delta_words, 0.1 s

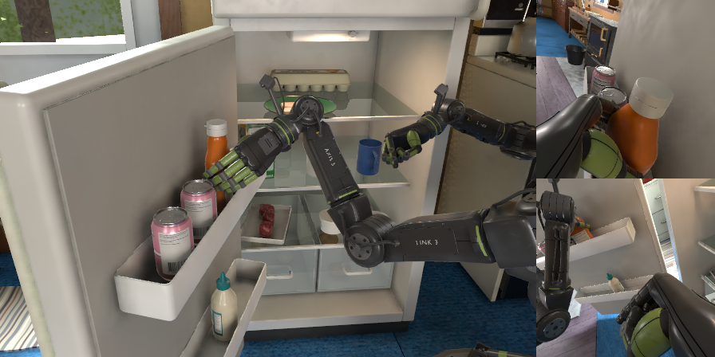R 313 424 979, -28 52 -81, -92 8 37, 0, tips 21 44 80, 17 48 125, 6 43 74, -10 41 66, -23 39 60. L -105 369 822, -80 59 13, 21 6 98, 79, tips 15 8 124, 21 -85 126, 4 -87 126, -13 -85 122, -27 -84 109. Camera 1237, 0 43 90, 100 0 0

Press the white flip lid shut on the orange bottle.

R right 0t501499500i500501500m500500500r500500501l500500500 L right 0 tipaway 0 open 17t500505498i500475496m500479499r500480499l500480493
